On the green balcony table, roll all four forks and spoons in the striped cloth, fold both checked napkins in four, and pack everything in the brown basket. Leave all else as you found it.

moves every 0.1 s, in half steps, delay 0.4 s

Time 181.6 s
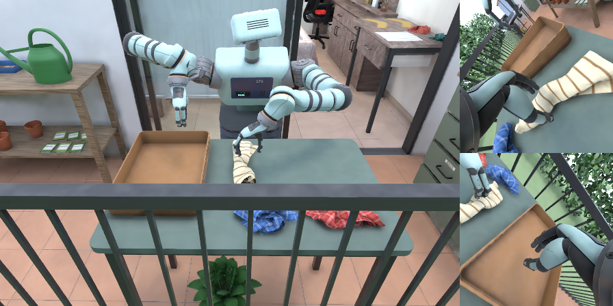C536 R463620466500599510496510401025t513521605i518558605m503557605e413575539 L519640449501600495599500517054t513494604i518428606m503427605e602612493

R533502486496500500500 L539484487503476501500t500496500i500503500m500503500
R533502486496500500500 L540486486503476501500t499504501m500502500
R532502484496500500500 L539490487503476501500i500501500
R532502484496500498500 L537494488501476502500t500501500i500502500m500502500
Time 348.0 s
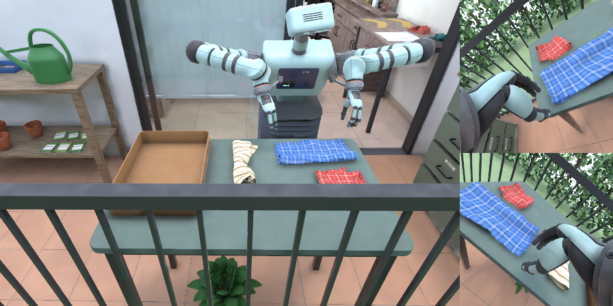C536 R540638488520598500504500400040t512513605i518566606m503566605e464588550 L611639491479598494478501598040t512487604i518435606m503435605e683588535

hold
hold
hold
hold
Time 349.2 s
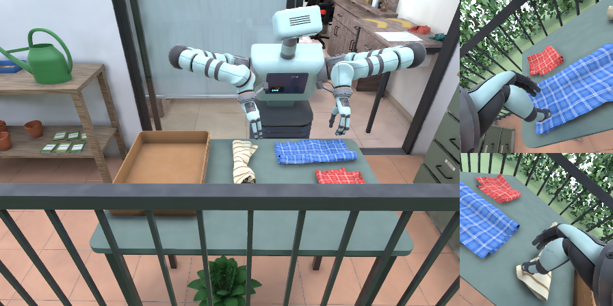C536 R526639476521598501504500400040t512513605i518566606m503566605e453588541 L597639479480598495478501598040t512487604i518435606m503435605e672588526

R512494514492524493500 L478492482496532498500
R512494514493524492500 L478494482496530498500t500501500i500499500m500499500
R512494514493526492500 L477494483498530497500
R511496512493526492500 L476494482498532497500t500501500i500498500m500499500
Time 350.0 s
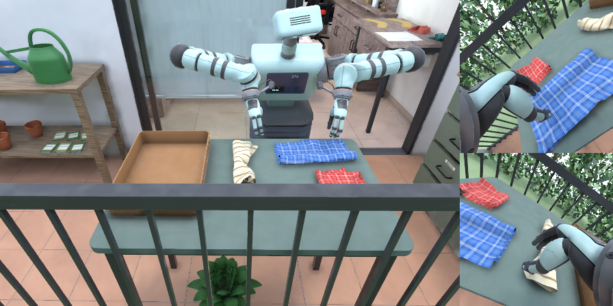C536 R529638479527596488479494402039t512514605i518565606m503565605e455587539 L590638474483599499510503600042t512488604i518434606m503433605e671592522

R512496514493524495500 L472496488498532497500
R513496511494524494500 L472496488496532498500m500499500
R513498511493524492500 L472496488496530498500m500499500
R512498514493526492500t500501500i500499500m500499500 L473498490498530497500t500501500i500499500m500499500
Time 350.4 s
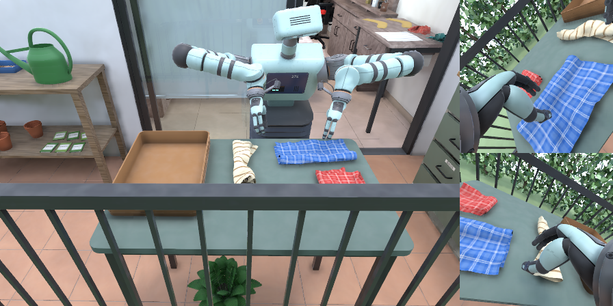C536 R532638481530593477461490409038t512514605i518564606m503564605e459586535 L585638470485599501533504594044t512489604i518432606m503432605e668595519

R514498513493526492500 L472496491498532497500m500499500
R514498513493524492500 L470496492496532498500
R514498513493522492500 L470498492496530498500
R514496513494522494500 L466498494496530498500
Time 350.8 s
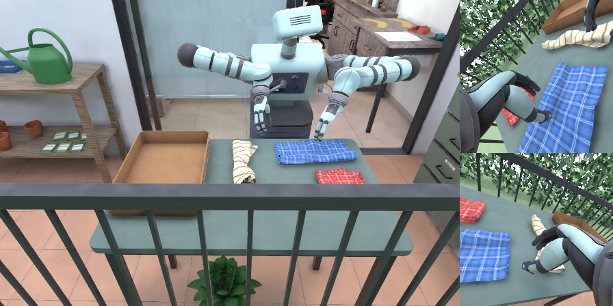C536 R535638483529590467443488418037t512515605i518564606m503564605e466584530 L578638467489599502555504583046t512490604i518432606m503431605e664598515

R515496510494522494500e549478485 L462500494498530497500
R515498510494522494500e554472490 L460502495498530497500
R516498512494522494500e550476490 L460504495496528498500
R516498512494522494500e550480490 L458504494496528498500
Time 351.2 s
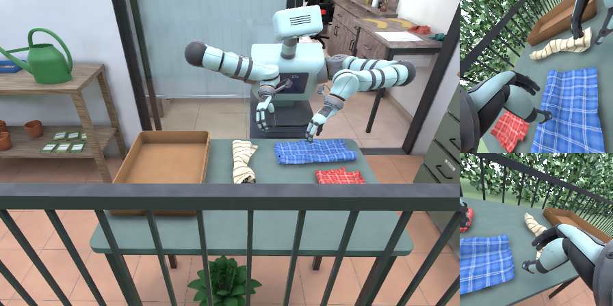C536 R538638485528586458430488429036t512515605i518563606m503563605e472582527 L573638464491600503572504570047t512490604i518431606m503431605e660600512

R516498512494522494500e547486489 L456506495498530497500
R516498512493522492500e546488492 L456506495498530497500
R515498510493522492500e545488495 L459508496496528498500
R515498510494522494500 L464508498496528498500
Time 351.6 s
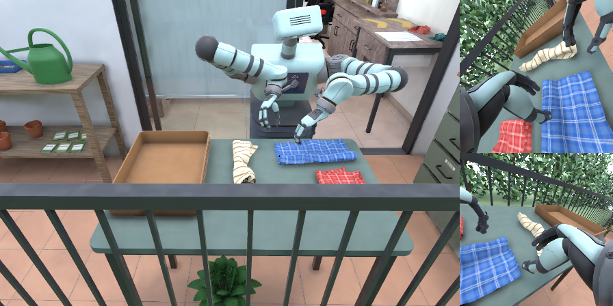C536 R541638487523583449417489445035t512515605i518563606m503563605e486575524 L563639462495600503587503549047t512490604i518431606m503431605e648605506

R516496512494522494500 L468508497498528497500
R518498511494522494500 L472510500498528497500
R518498511494522494500 L478510501496530498500
R518498511493520492500 L482510501496528498500
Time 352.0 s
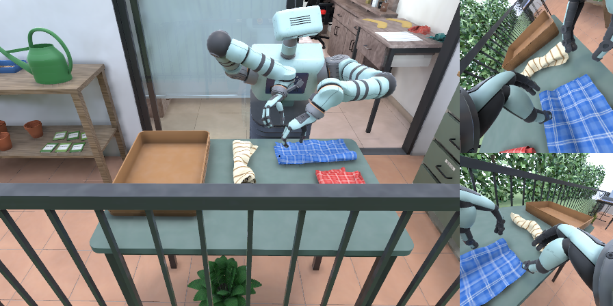C536 R545638488518579441409491460035t512515605i518563606m503563605e496571523 L553641461498600502596501528047t512490604i518431606m503431605e637609503

R517498509493520492500e535502496 L488514503499516498500
R517498509494522494500e539498500 L493516504
R519496510494522494500e538502499 L498518504
R517496509494520494500e530506496 L499518503
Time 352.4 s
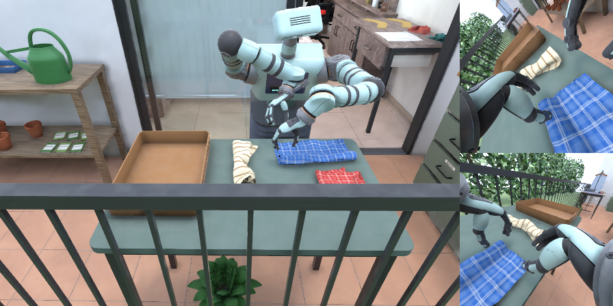C536 R548638490511575435403494477035t512515605i518563606m503563605e505572521 L548644460501600501600499505047t512490604i518431606m503431605e627612502

R510498506497512495500 L499510503
hold
hold
L499496503
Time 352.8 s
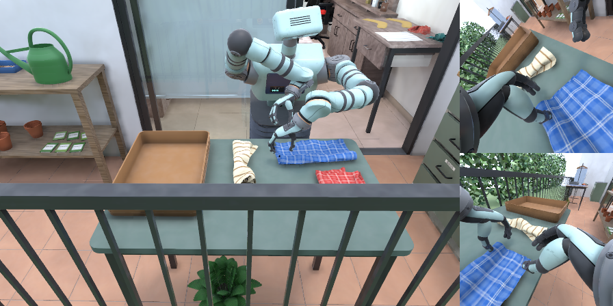C536 R552638492503571430400498494035t512515605i518563606m503563605e514571521 L546648460502600500600498501047t512490604i518431606m503431605e626615501

hold
hold
hold
R498496501
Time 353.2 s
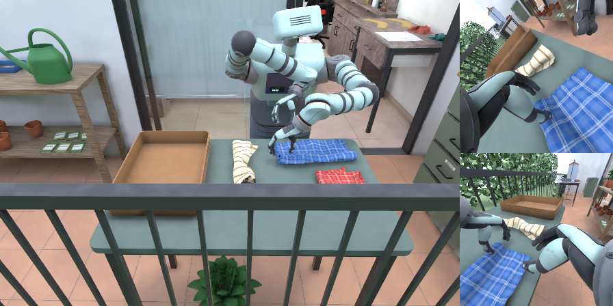C536 R553638492502571430400500497035t512515605i518563606m503563605e514572521 L546650460502600500600498501047t512490604i518431606m503431605e626615501

hold
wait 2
L499508503
L499516505
L500518507
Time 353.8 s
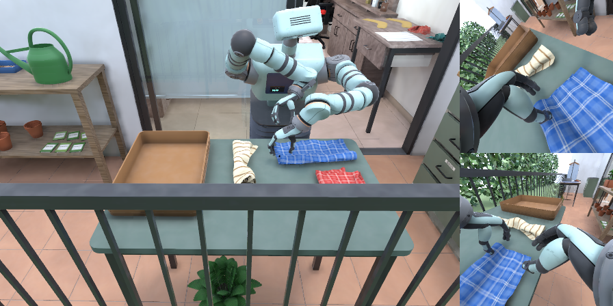C536 R552638492502571430400500497035t512515605i518563606m503563605e514572521 L546650460502600500600498501047t512490604i518431606m503431605e626615501

L499516505
L500514504498500501500
L500510504
L499508503e496502500
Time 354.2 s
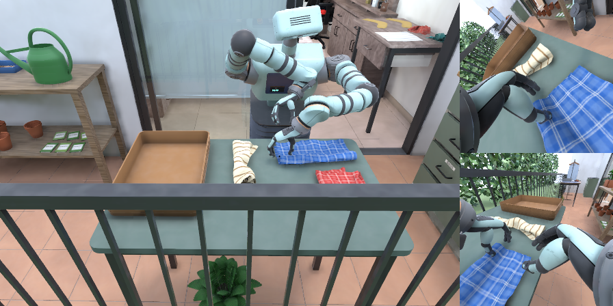C536 R552638492502571430400500497035t512515605i518563606m503563605e514572521 L546653461502600500600498501047t512490604i518431606m503431605e627617501

L499506503
L499502503
L499504503t500499500
L502504503t501495500i500503500m500502500
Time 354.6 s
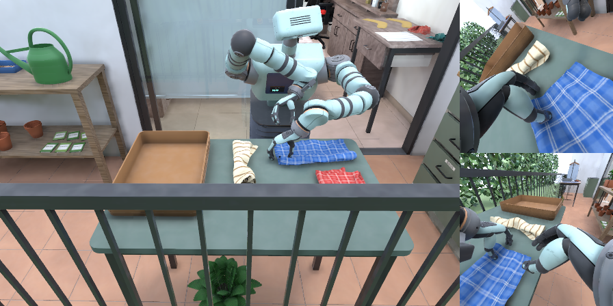C536 R553638492502571430400500497035t512515605i518563606m503563605e514572521 L546656461501600500600499501047t512490604i518431606m503431605e627618501

L504504502t501489499i499507499m500504499
L505504501t502479497i499513498m500507499
L505504501t502477495i499516497m500508498
L504502502t502478494i500515497m500509498
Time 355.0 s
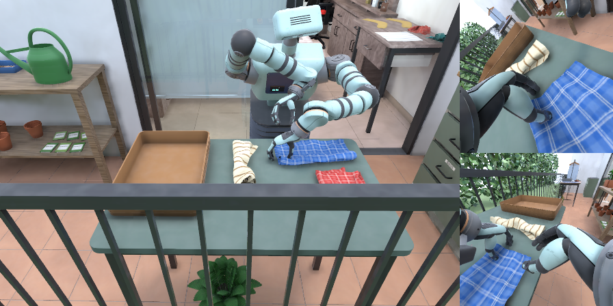C536 R553638492502571430400500497035t512515605i518563606m503563605e514572521 L546656461501600500600499501046t512490604i518431606m503431605e628618502

L504500502t499510502i501496501m500500501
L505498504m500498502
L506498503t498515504i501490503m500498503
L505500501t499508502i500494502m500500502
